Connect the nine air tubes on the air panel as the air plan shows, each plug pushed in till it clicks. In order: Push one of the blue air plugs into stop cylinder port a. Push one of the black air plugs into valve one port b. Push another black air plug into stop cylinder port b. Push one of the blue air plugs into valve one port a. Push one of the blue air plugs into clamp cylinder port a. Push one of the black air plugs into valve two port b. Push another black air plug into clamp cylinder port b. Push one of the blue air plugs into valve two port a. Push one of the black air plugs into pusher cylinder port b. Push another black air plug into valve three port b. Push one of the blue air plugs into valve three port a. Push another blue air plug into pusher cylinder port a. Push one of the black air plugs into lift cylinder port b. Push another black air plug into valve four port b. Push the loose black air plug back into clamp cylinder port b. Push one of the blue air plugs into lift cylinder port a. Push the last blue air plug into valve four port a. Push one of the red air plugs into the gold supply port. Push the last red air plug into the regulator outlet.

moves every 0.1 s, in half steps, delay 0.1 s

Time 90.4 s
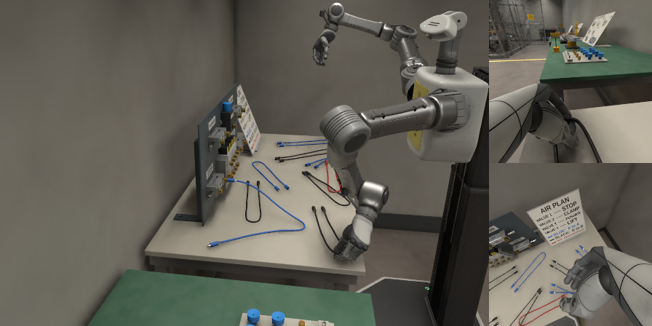C522 R590571755499566425449564557024t515530634i525571635m506570635r489571631e685549763 L567686526444583501503501600000t519453622i520444624m507451568r489453560e563581514

Lt502480490
Lt502480490
Lt502480490
Lt502480490
Lt502480490
Lt502481491
Lt501488495i502512493m499501502r500501501
L503498501t496513506i498490504m499502507r501503506
L501498502t494528509i496470508m499502510r500501507
L501498502t494533508i497466507m500501506r501503508
L501498502t495527504i498473504r500501506
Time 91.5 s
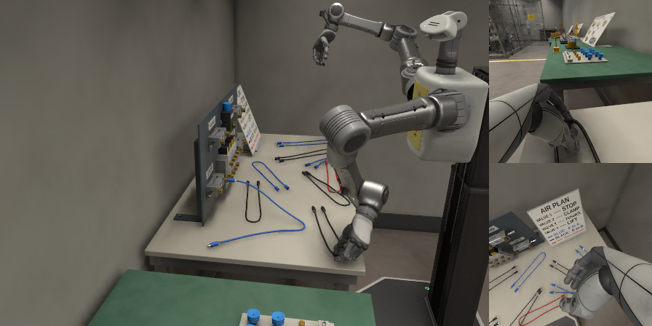C522 R590571755499566425449564557024t515530634i525571635m506570635r489571631e685549763 L567684526444583501503501600015t516469629i517422631m506453577r489455567e563580514

L501504502t496523501i499482501m500500504
L499506503t496524499i500493500
L500506504t496523499i500499500
L501504504t497519499i500503500
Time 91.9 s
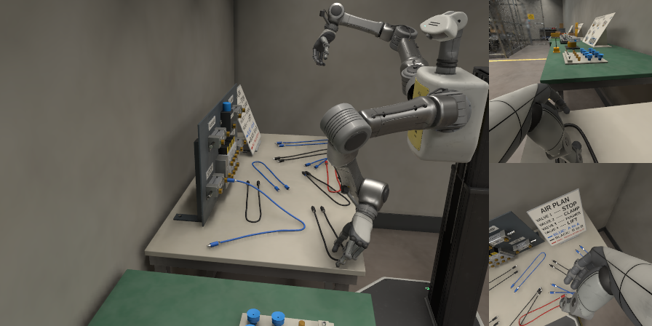C522 R590571755500566425449564557024t515530634i525571635m506570635r489571631e685550763 L567684527444583501502500600041t513487628i516406632m507453580r489456571e563580514

L501504504
L501504504
L501502504t499505500
hold
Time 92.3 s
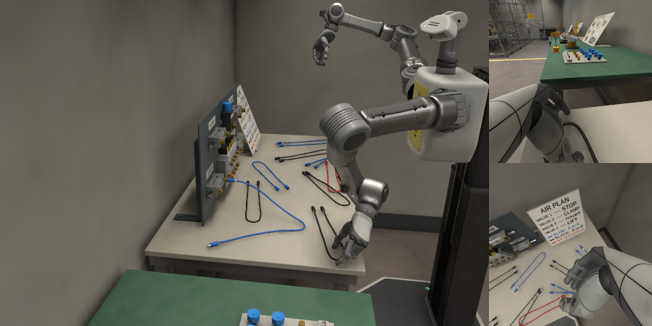C522 R590571755499566425449564557024t515530634i525571635m506570635r489571631e685550763 L567684528444583502503500600049t512496628i516408632m507453581r489456571e563580514

L501502502
L501500504
hold
L503500501
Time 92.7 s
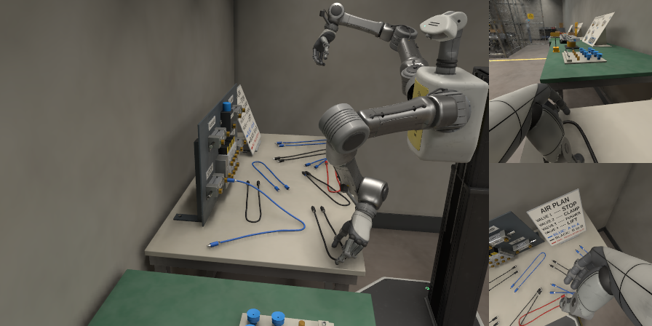C522 R590571755499566425449564557024t515530634i525571635m506570635r489571631e685550763 L567684529444583501503500600051t511498628i516408632m507453581r489456571e563580515

L503500501
L501502502
L501500502
L504490500
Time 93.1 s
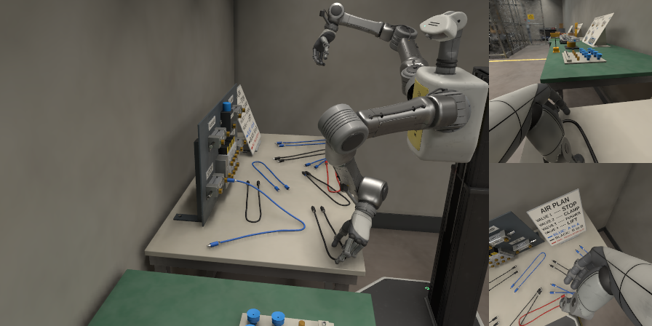C522 R590571755499566425449564557024t515530634i525571635m506570635r489571631e685549763 L568684530444583501503500600052t511499628i516408632m507453581r489456571e562581516

L506478500
L512460498t501494502
L516444498t501491502
L518436497t501491502e508450493
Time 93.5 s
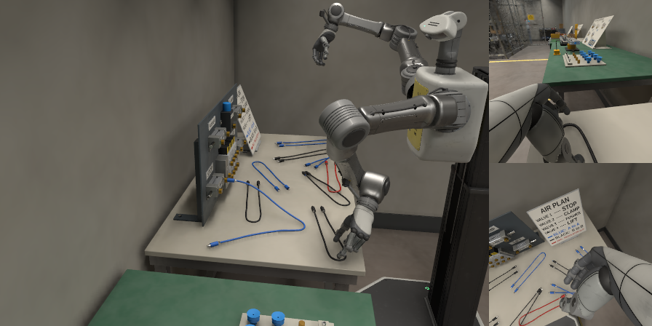C522 R590571755500566425449564557024t515530634i525571635m506570635r489571631e685549763 L570674530445583501503500600045t512493630i516408632m507453581r489456571e564575514

L516436498
L512448498
L509462496
L506478498
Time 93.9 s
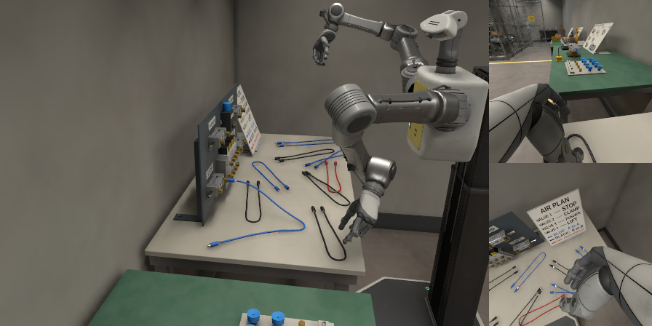C522 R590571755500566425449564557024t515530634i525571635m506570635r489571631e685549763 L572664530445583501503501600042t512489630i516408632m507453581r489456571e566566512

hold
L501500497
hold
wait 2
L507498502502502499500t501497497i500503497e473478564
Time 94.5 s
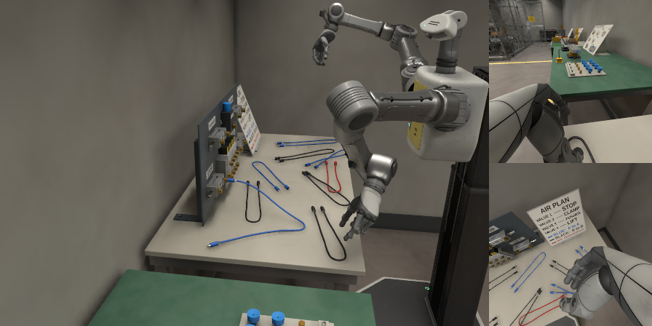C522 R590571755500566425449564557024t515530634i525571635m506570635r489571631e685549763 L572664529444583501503501600042t512489630i516408632m507453581r489456571e566565511

L508492499500500500500t500496499i500503500e454458619
L504486499t501489499i501511499m500500498r500500498e459456623
L502488499t500498498i500502498m500499500r500501500e480472576
Lt501497494i500504493r500500501
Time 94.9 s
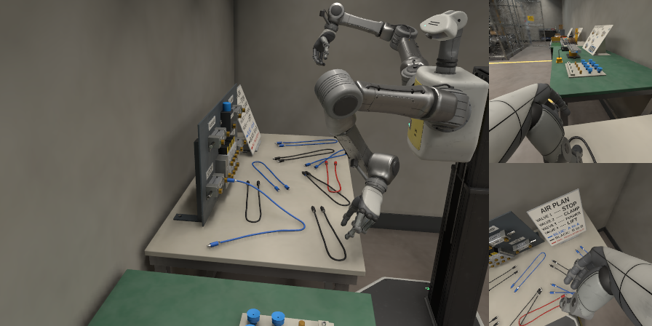C522 R589571755500566425449564557024t515530634i525571635m506570635r489571631e685549763 L573662530444583501503500600030t514481629i517417631m507453579r489457570e559558532

Lt501497493i500503493m500500501r500500501
Lt501495498i500501500
Lt500491500i501509499m500500497r500500497
Lt499503501i500501499m500500499r501500500
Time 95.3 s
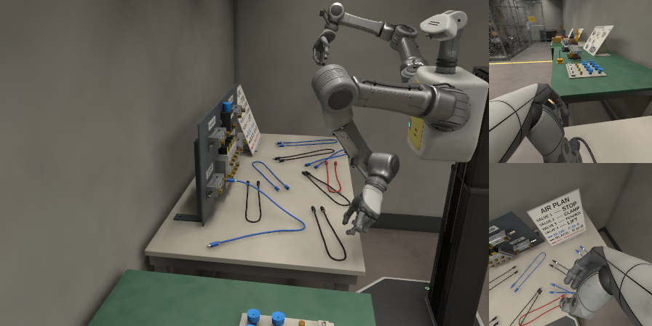C522 R590571754499566425449564557024t515530634i525571635m506570635r489571631e685549763 L573662529444583501503501600027t515479623i516418626m507453580r489457571e559558532

R502498499 Lt500502498i500500497m500500501r500500501
R503488497e494492502 L501490497t500503498i500498499m500500502e500490500
R502472495e494476502 L500476496t500498498e500474500
R502458495e494462502 L503462497t500498500i501506499m500500499r500500499e501460502
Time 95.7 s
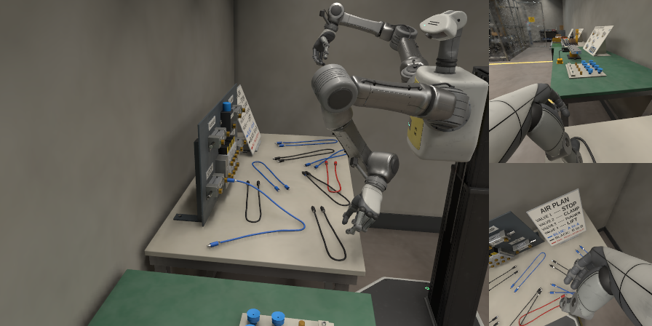C522 R590570755500566425449564557024t515530634i525571635m506570635r489571631e685547763 L573661530444583501503501600027t515480622i517420624m507453580r489457572e559555532

R503456497e494458502 L503456497t501490498i502513496m500500497r500500497e501456502
R502462499e496460501 L502462499t500499500i500500499m500501500r500500499e499462503
R501474497e496474501 L502476499i499495501m500500501r500500501e498476501
hold
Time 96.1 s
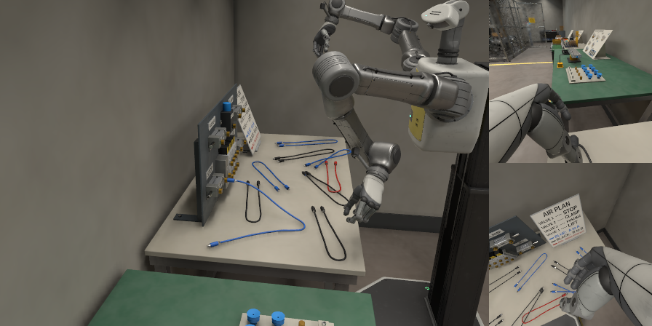C522 R590562755499566425449564557024t515530634i525571635m506570635r489571631e685539763 L573652530444583501503501600018t516474621i518427622m507453579r489457570e558548532

hold
hold
L501498497
hold
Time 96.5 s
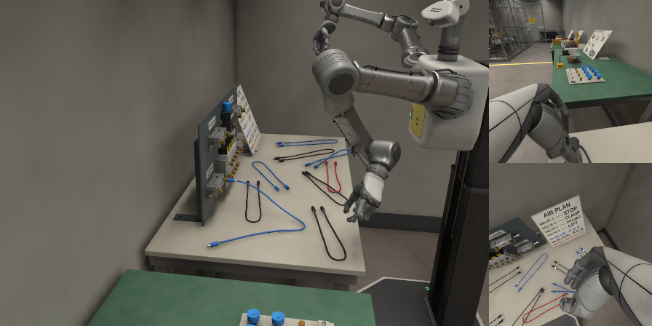C522 R589561755500566425449564557024t515530634i525571635m506570635r489571631e685539763 L573652530444583501503501600024t515477622i517421624m507453580r489457571e559548532

L499500503500502500500t500497500i500504500e502500495
L492500514500506500500t501495500i501505500e504504488
L484498530500512500500i501505500e505506481
L476498548501518502500t501495500i501505500e500508489
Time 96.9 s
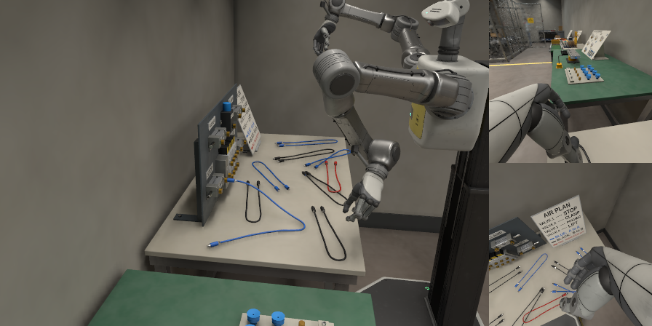C522 R590561755499566425449564557024t515530634i525571635m506570635r489571631e685539763 L572652532445583502506501600019t516474622i517425624m507453580r489457571e559548530

L466498567501526502500t499500500i500501500e493500520
L459498582503532501500t500495499i500505498m500500499r500500499e488488552
L454496593502534499500t500499500i500501500m501500500r500501500
L453494595500536500500t500497499i500503499m500500499r500500499
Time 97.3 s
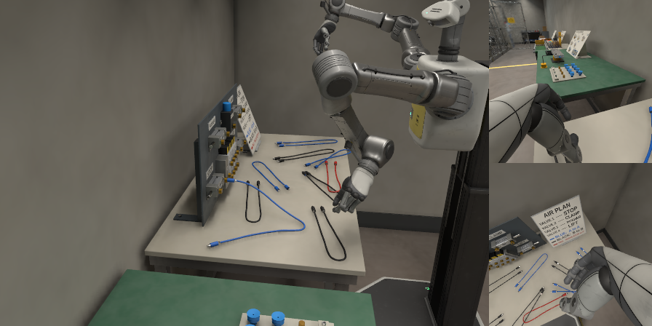C522 R590561755499566425449564557024t515530634i525571635m506570635r489571631e685539763 L564652547446583513524501597013t516471622i518429623m507453580r489457571e557547539

L454494593501536502500t500491498i501509497m500500498r500500498
L455496595503536501500t500499500i500501500m499500500r500499500
L455496595502536499500t500494499i501505499m500500499r500500499e502470555
L455496595502536499500t499504501i499495502m500500502r500500502e505470552
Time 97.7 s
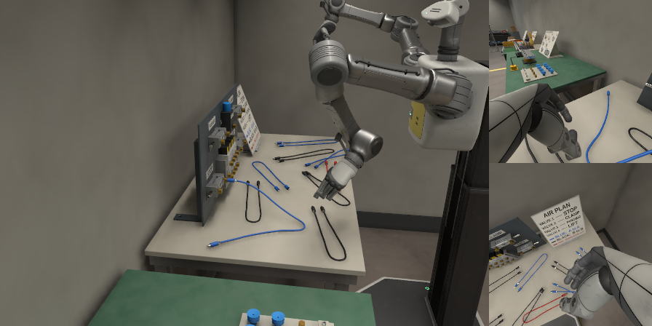C522 R590561755500566425449564557024t515530634i525571635m506570635r489571631e685539763 L553651571452583528551501586007t517466621i518433622m507453579r489456570e557542551

L455496595502536499500t499503501e507472545
L453498595502536499500e508476542
L452498593503534501500e507482540
L452500593503534501500e506484538
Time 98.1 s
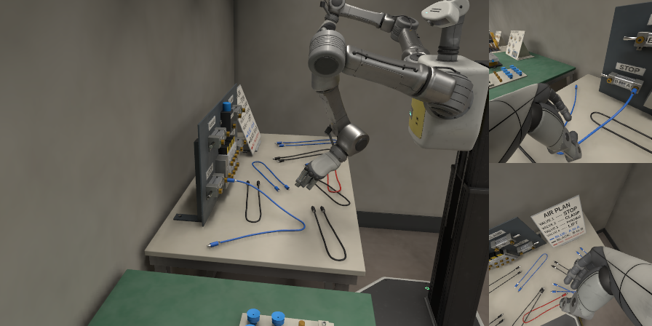C522 R590561755499566425449564557024t515530634i525571635m506570635r489571631e685539763 L545651590460583538569500573011t517469622i518429623m507453580r489457572e558537561

L452502593500536500500e505488536
L451504594500536500500e505492535
L452506593502536499500e499506515
L450510592502536499500e494520500
